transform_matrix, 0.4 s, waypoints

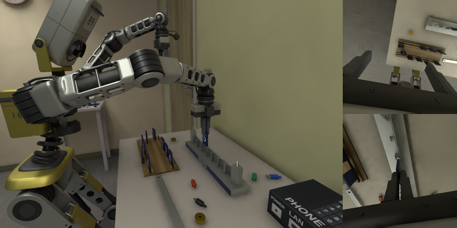R 578 -120 125, 0 0 -100, 100 3 0, 5. L 480 180 411, 0 0 -100, 0 -100 0, 110. Base. Camera 278 -754 392, 23 94 -26, 97 -25 -4
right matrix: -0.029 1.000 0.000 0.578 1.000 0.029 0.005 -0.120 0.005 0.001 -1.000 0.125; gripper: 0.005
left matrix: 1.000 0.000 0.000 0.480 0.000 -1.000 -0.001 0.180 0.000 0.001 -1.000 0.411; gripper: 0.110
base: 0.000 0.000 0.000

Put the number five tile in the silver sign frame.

right matrix: -0.030 1.000 0.002 0.578 1.000 0.030 0.005 -0.120 0.005 0.002 -1.000 0.086; gripper: 0.000
